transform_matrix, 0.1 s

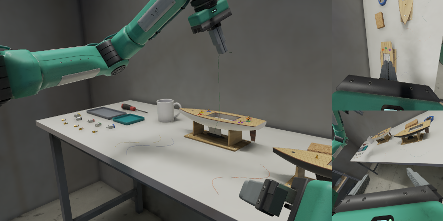R 608 -67 975, -2 90 -43, 89 -18 -42, 110. L 627 473 1131, 38 14 -92, -78 -49 -40, 1. Camera 477 -300 1153, -2 97 -25, 100 1 -4
right matrix: 0.454 0.891 -0.016 0.608 0.392 -0.183 0.902 -0.067 0.801 -0.415 -0.432 0.975; gripper: 0.110
left matrix: 0.503 -0.778 0.377 0.627 -0.861 -0.487 0.144 0.473 0.072 -0.397 -0.915 1.131; gripper: 0.001

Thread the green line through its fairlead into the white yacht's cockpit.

right matrix: 0.453 0.891 -0.016 0.608 0.391 -0.183 0.902 -0.066 0.801 -0.415 -0.432 0.975
left matrix: 0.583 -0.726 0.366 0.628 -0.809 -0.562 0.173 0.517 0.080 -0.397 -0.914 1.145; gripper: 0.005
